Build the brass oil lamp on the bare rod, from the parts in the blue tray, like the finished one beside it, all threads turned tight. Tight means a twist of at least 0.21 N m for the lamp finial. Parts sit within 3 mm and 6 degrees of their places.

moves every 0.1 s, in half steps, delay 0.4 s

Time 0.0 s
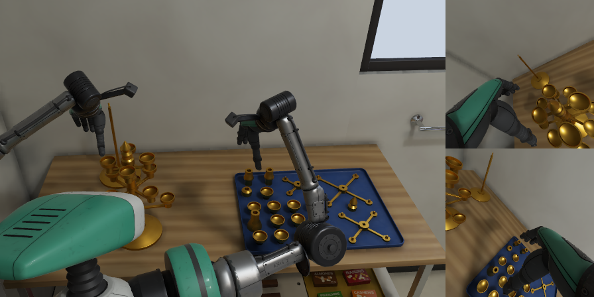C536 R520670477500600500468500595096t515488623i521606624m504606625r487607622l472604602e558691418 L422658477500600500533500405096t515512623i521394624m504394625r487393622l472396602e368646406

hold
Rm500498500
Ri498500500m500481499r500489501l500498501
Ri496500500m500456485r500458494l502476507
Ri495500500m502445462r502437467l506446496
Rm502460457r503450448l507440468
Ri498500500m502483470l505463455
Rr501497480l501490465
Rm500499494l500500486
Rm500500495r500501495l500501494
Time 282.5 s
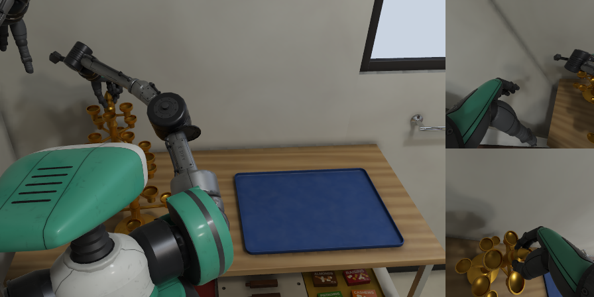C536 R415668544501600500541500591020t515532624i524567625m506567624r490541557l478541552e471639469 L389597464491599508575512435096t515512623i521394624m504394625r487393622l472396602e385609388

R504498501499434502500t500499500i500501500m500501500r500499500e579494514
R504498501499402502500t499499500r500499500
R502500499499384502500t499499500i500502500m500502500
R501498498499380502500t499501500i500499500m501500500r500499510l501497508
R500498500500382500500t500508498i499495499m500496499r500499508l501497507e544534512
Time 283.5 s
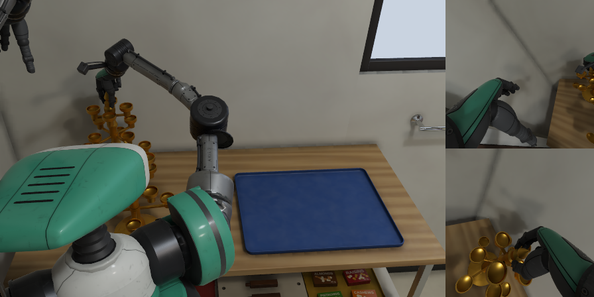C536 R416669544501600500442501582022t516531624i524569625m506568625r490540563l479539557e493644475 L390597464491599508575512435096t515512623i521394624m504394625r487393622l472396602e385610388

R497498495500594500500r500501497l500500498e510464486
R497498497502608501500t503514496l500500498
R497498497502612501500
R496498499502612501500r500501498l500501498
R498498499501608498500e404480479
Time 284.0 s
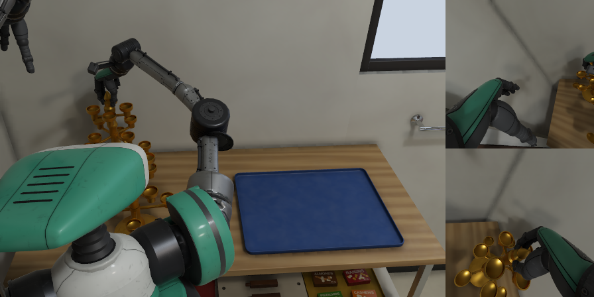C536 R416669544500600500433500574020t514532623i524567625m506567625r490541559l479540554e494646475 L390597464491599508575512435096t515512623i521394624m504394625r487393622l472396602e385609388

R498496499501596498500t503511497i499494499m500494498
Rt501504499i499498500m500498500r500500501l500500501
R500498500502502501500t499500500i500501500m500501500l500499501
R502498499502448501500t500499500m500501500
R504498499500408500500t500499500i500502500m500502500e595502517
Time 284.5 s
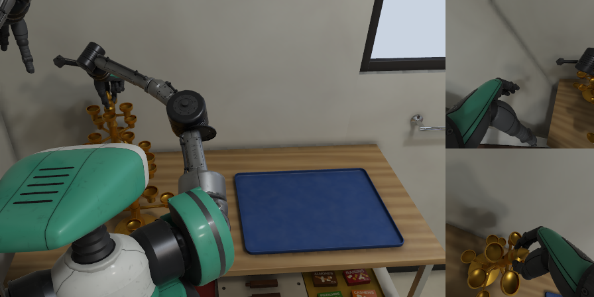C536 R415669544499600499521501598020t515532624i524567625m506567625r490542556l478541551e481638471 L390597464491599508575512435096t515512623i521394624m504394625r487393622l472396602e385610388

R504498501500388500500t500498500i500502500m500502500
R502498501500382500500t501500500i499498500m500499500r500499509l501499507
R502500501500384500500t501507499i499494499m500495499r500499507l501499506
R502500501499390502500t502514496i499491498m500492497r500500502l501501502e513534514
R502500501501414502500t502516495i499491498m500491497l501501497
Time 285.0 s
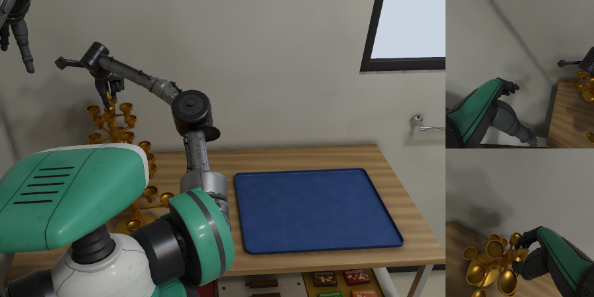C536 R415668544500600500492500600025t514530624i524570626m506569625r490542557l478540552e484638472 L390597464491599508575512435096t515512623i521394624m504394625r487393622l472396602e385610388

R500498500501448502500t501515495r500500497
R498498499500504500500t500513496i499493498m500493498r499500497l500500498
R499498498500558500500t500509498i499495499m500495499l500500498
R499498498500592500500t501511497r500501497l500500498e512464487
R499500498500606500500m500494498l500501498
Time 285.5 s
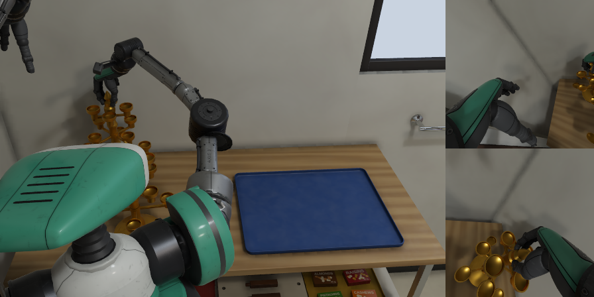C536 R416669544500600501417499556020t516532624i524567625m506568625r490541562l479540555e493646475 L390597464491599508575512435096t515512623i521394624m504394625r487393622l472396602e385610388

R498500499500610500500t502512496i499494498m500493497r500501497
R498500499502612501500t502514496i499493498m500492497l500501499
R500498500500608500500t502514495m499491497r499501498l500501499e408480480
R500498500500598500500m499492497
R501498498501566498500t501513496m499493498
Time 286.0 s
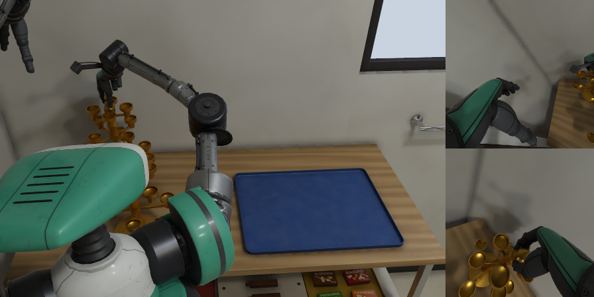C536 R415668544500600500464500593021t515532624i524567625m506569625r490542558l479540552e493641474 L390597464491599508575512435096t515512623i521394624m504394625r487393622l472396602e385609388

R502498499501528498500t501509497i499496499m500495498
hold
Rt501511497i499495499m500494498
Rt500511497
R502498499500490500500t500504499i500498500m500498500
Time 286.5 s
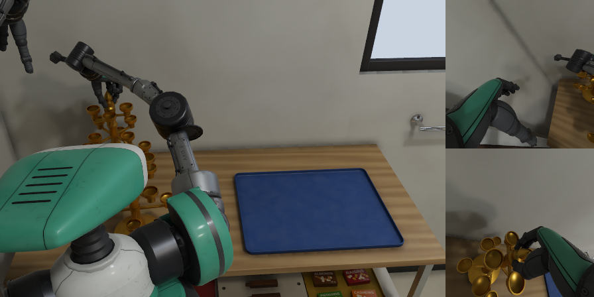C536 R414668544500600500540500592020t515532624i524567625m506568625r490543556l478542551e472638469 L389597464491599508575512435096t515512623i521394624m504394625r487393622l472396602e385610388

R504498499500476500500t500499500i500500499m500501500
R506500500500444500500t500499500i500501500m500501500
R506500500498408499500t499498500i500502500m500502500e599502518
R504498499498386499500t499498500i500502500m500503500
R502498499499380502500t499498500i499500500m500498500r500498507l501498506
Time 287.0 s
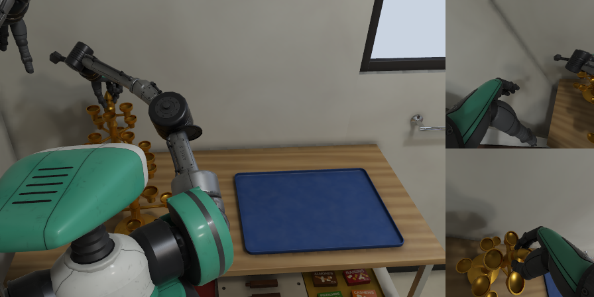C536 R415668544500600500539500592021t516532624i524567625m506568625r489543556l478542551e471638469 L389597464491599508575512435096t515512623i521394624m504394625r487393622l472396602e385610388

R500500500499382502500m500495500r501498510l501497509e552538516
R499498502499386502500t499498500i500499500
R498498499501408502500t499500500m500500499l500500503
R499498498501442504500t500507499i500496499m500498499r499500500l500501499
R499498498499498502500t501514497i499493499m500495498r500500497l501500497
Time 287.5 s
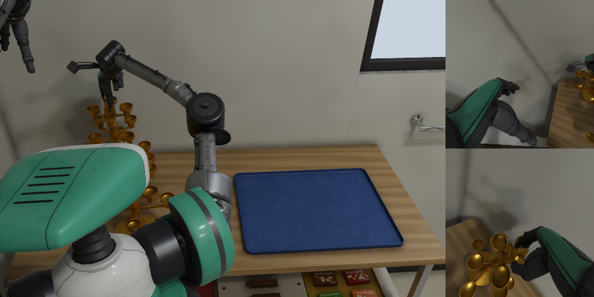C536 R416669544501600500455501589027t516528624i524571626m506569625r490541560l479540554e491641473 L390597464491599508575512435096t515512623i521394624m504394625r487393622l472396602e385609388

R501498496500552500500t501514496i499493498m500493498r500500497l501500497e519480492
R499498496500590500500r500500497
R499498496502606501500t502512496i499494498m500493497r500500497l501500498
R499498498502610501500l500500498e458460485
R498498499502612501500m500492497r500500497l500500498
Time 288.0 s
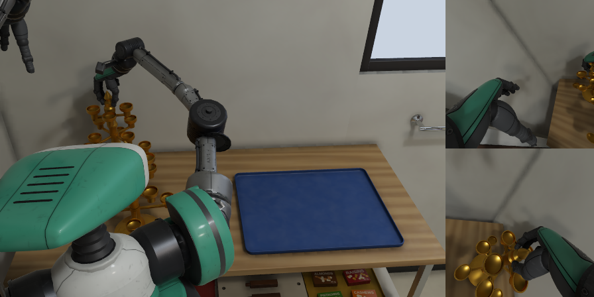C536 R416669545500600500420500560021t515531624i524567625m506567625r490540564l479539557e492647476 L390597464491599508575512435096t515512623i521394624m504394625r487393622l472396602e385610388

R498496499502608501500l500500498
R500496500501600498500t502508498i499496499m500495498r500500498
R501496498501560498500t501504499i500498499m500498499r500501500
R502496499501510498500t500501500i500501500m500501500r500500501l500500501
R504498499500456500500t500499500i500501500m500501500e552490507
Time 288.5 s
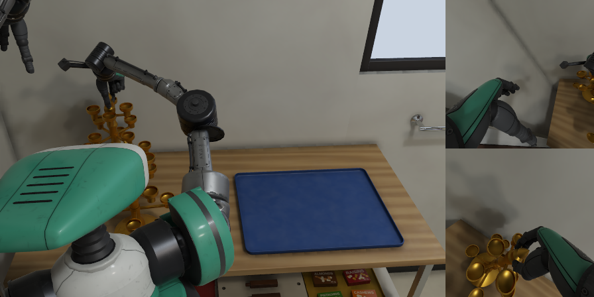C536 R415669544499600500502500600020t515532623i524568625m506567625r490540560l479539554e487638472 L389597464491599508575512435096t515512623i521394624m504394625r487393622l472396602e385610388

R506498500500414500500t500499500i500502500m500502500
R504498499500388500500t499499499i500502500m500502500
R502500501499380502500t500499501i500502501m500500501r500500505l500500504
R499500502499382502500t500501501i499501501m500496501r500500506l500500505e551538518
R499500502499384502500
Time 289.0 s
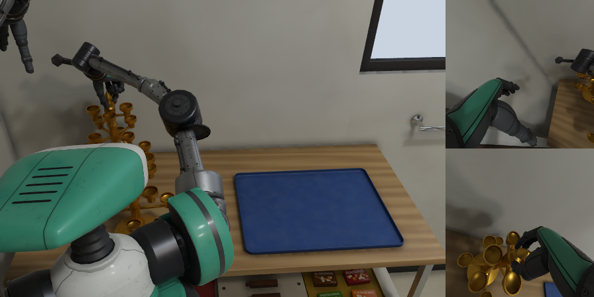C536 R415669544500600500517500599024t515530624i524569625m506568625r491540560l479539554e477637470 L389597464491599508575512435096t515512623i521394624m504394625r487393622l472396602e385609388

R500498500501406502500t501500500i500499500m500500499
R500498500501440502500t501506498i500495499m500498498r499500499l501500500
R497498497500492500500t501512496i499492498m500495497r500500497l501500497
R499498496500548500500m500494498r500500497e516482494
R499498496500586500500t501509497i499496499m500495499r500500497
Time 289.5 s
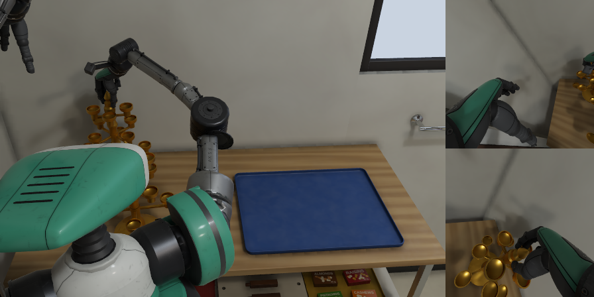C536 R416669545501600500425500566024t515530624i523572626m506567626r491540566l478539559e493644475 L390597464491599508575512435096t515512623i521394624m504394625r487393622l472396602e385610388

R499498496502604501500t502510497i500496499m500494498r500500497l500500498e494456484
R497498497502610501500t502512497i499494499m500493498l500500498
R498498499502612501500r500500497l501501498
R498498499502608501500t503513496i499493499m500492498l501501498
R498498499501602498500t503514496r500501497l500501498e395490476
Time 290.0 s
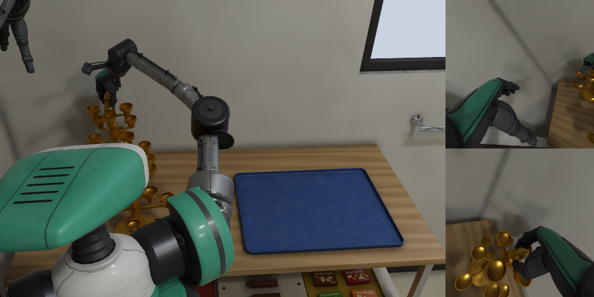C536 R416669544500600500443501583021t515532623i523569625m506567625r490540562l479539556e494644475 L390597464491599508575512435096t515512623i521394624m504394625r487393622l472396602e385610388

R500498500501574498500t502515495i499493498m500492497l500500498
R501496498501536498500l500501498
Rr499501499l500501499
Rt502510497i499496499m500495498
Rt502509497
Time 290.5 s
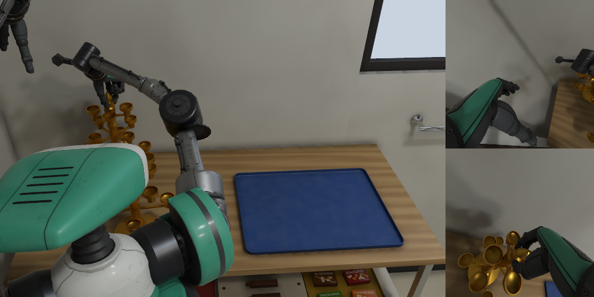C536 R415669544499600500533500595020t515532624i524568625m506566625r491540558l479540553e477637470 L389597464491599508575512435096t515512623i521394624m504394625r487393622l472396602e385609388

R502498501502492501500t501505499i500498500m500498500
R499498502502482501500t499500500i500499500m500500501r501500500
R501496502500452500500t499500500i500501500m500501500
R501498502499416498500t499499500i500502500m500502500e585502516
R502500501498392499500t500499499i500503499m500502499
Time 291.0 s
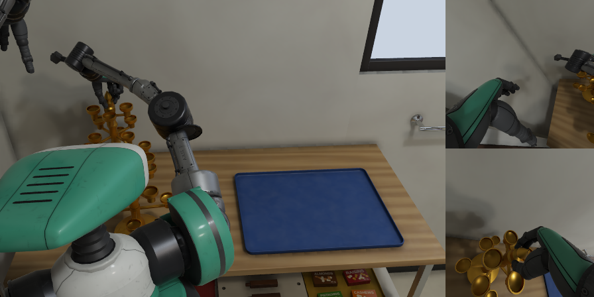C536 R415669544500600500541500591021t516532624i524568625m506566625r490541557l479541551e471638469 L390597464491599508575512435096t515512623i521394624m504394625r487393622l472396602e385609388

R502500499500384500500t500499500i500501500m500501500r500499502l500499502e587524517
R502500499499382502500i500496500m500495500r499499509l500498508
R500498500499384502500t500498501i500497501m500496501
R499500502499404502500i500499500m500501500
R498500499499436502500t501506499i499498500m500498499r500500501
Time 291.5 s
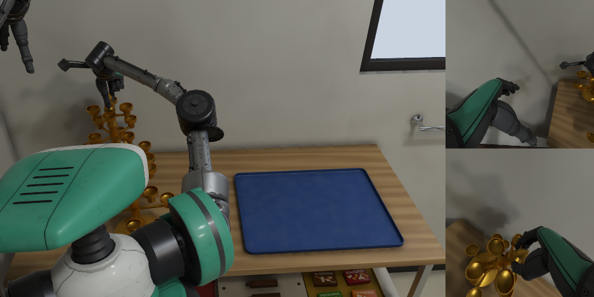C536 R415669544501600500478500598026t515529624i524571625m506568625r491541557l479541551e486638472 L390597464491599508575512435096t515512623i521394624m504394625r487393622l472396602e385610388

R499500498500486500500t501513497i499496499m500495498r500500497l501500498
R501498496500542500500t501517495i499493498m500492497e516482494
R499498496500584500500t501510497i500497499m500495498r500500497l501501497
R499498498499604502500t502511497i499495499m500493498r500500497l501500498
R497498497502610501500t502512497i499494499m500491497l500500498e465462483
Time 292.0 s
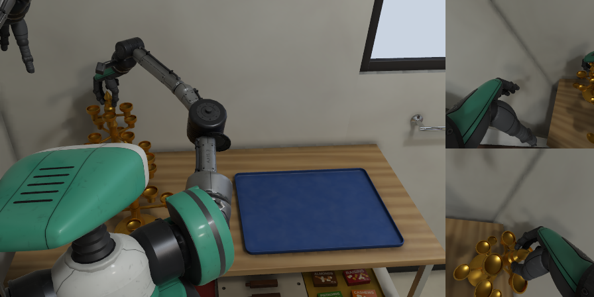C536 R416669545500600501416500555025t515528624i524568625m506567625r490540566l478539559e492647476 L390597465491599508575512435096t515512623i521394624m504394625r487393622l472396602e385610388

R498498499502612501500t502514496i499493498r500500497l500500498
R498498499502608499500i499493498m500490497l500500498e411472479
R498498499501602498500t503515495r500501497l500501498
R499496498501572498500t501508498i499497499m500496498r500500499l500500499
R501498498500524500500t500501500i500501500m500501500r500500501l500500501
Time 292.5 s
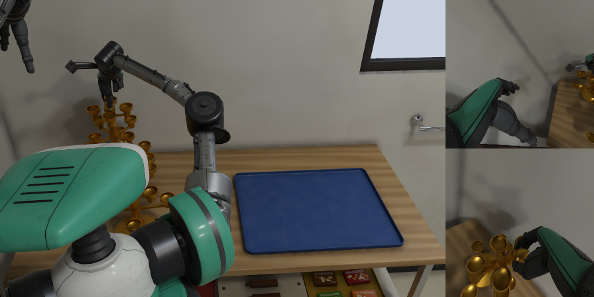C536 R415669544500600500478500598020t514532624i524567625m506566625r490540561l479540555e491640473 L390597464491599508575512435096t515512623i521394624m504394625r487393622l472396602e385609388

R502498499500468500500t500499500i500501500m500501500
R504498499500420500500t500498500i500502500m500501500
R504498499498392499500t500498500i500502500m500502500e601510518
R502500501498382499500t500498500i500503500m500503500
R500500500500382500500t501500500i500501500m500497500r500500506l501499505
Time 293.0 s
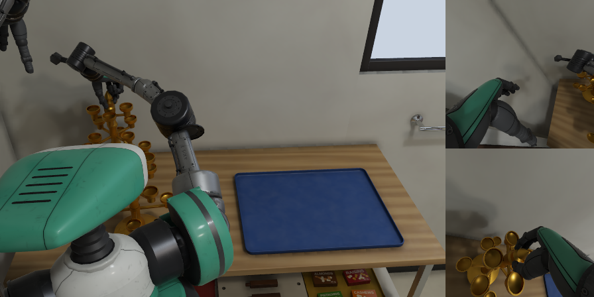C536 R415669544500600500536500593021t514531624i524567625m506567625r490540559l478540553e473637469 L389597464491599508575512435096t515512623i521394624m504394625r487393622l472396602e385610388

R502502501500386500500t501507499i499497500m500495499
R501498502499402502500t501513497i499493499m500492498r500501501l500500501e499530510
R499500502499434502500t501516495i499492498m500491496r500500497l500500497
R498498499499480502500m500493497r500500497l501500497
R499498498500536500500t500513496i499495499m500494498r500500497l501501498
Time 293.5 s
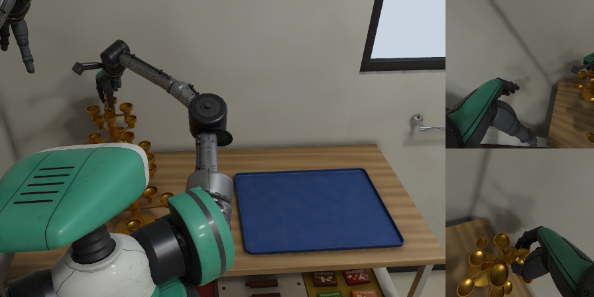C536 R415669544501600501442500581026t515528624i524571625m506569626r490540563l479539557e493642474 L390597464491599508575512435096t515512623i521394624m504394625r487393622l472396602e385609388

R499498496500580500500t500511497m500495499r500500497l501501498
R499498498502602501500t501513496m500494498l500500498
R499498498502610501500t502514496i499494499m500492497r500501497l500500498e467458483
R498498499502614501500i499493499l500500498
R498498499502610499500t503515495l500501498
